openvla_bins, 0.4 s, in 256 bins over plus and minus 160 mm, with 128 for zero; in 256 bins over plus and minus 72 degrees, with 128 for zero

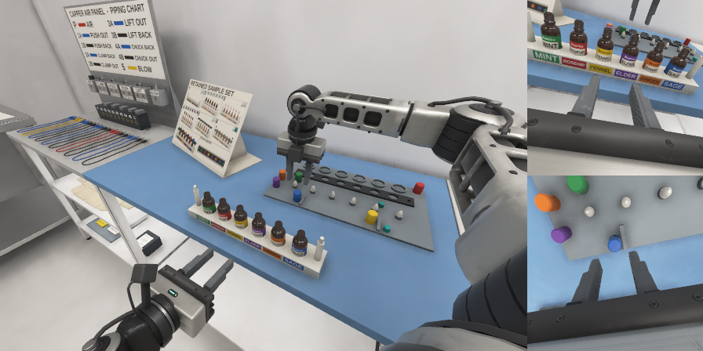R 96 6 589, 3 80 60, 88 26 -39, 38. L -92 171 428, 48 -32 81, 87 27 -41, 41. Base. Camera 423, 0 -84 -55

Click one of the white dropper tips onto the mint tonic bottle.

133 117 180 122 127 131 88 128 128 128 128 128 128 95 128 128 128
